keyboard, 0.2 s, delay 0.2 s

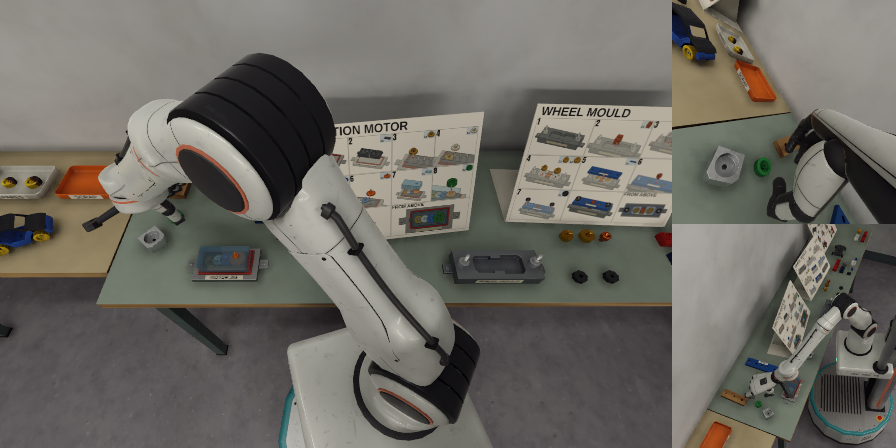R -415 676 505, 6 99 15, -54 -9 84, 30, tips 22 31 157, 23 103 159, 9 62 106, -14 57 94, -30 56 85. Camera 1523, 0 83 55, 100 0 0

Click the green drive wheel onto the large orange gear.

> a2 f5 w1 i3 q7 l4
